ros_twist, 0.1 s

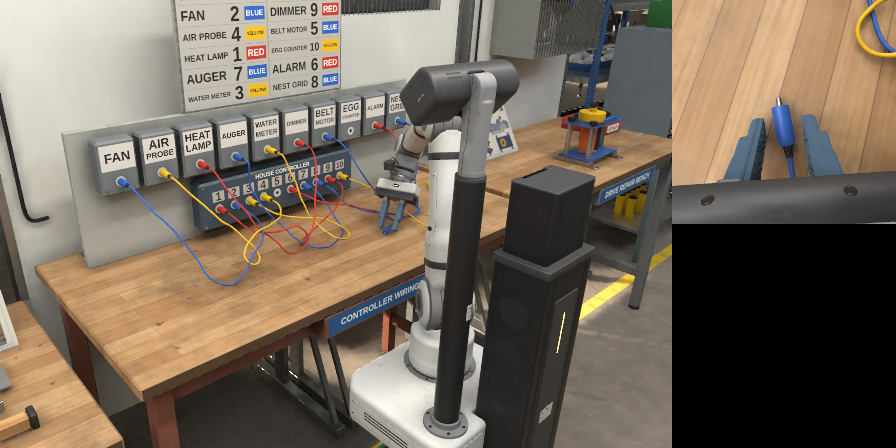R 376 -147 21, -19 53 -83, 94 33 -1, 30. Base. Camera -616 932 661, 68 -61 -40, -67 -75 1

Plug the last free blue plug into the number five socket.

twist: {linear: {x: 0.000, y: 0.000, z: 0.000}, angular: {x: 0.00, y: 0.00, z: 0.00}}
gripper: {position: 0.030}
cmd_vel: {linear: {x: 0.000, y: 0.000}, angular: {z: 0.00}}
